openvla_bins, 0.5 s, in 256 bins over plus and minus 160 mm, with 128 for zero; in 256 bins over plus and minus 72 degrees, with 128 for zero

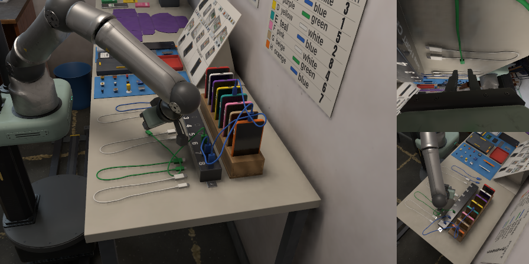R -136 -25 1004, -46 24 85, -79 34 -52, 23. Base. Camera 621, 4 -81 -59

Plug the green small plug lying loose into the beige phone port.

122 140 143 129 128 128 53 128 128 128
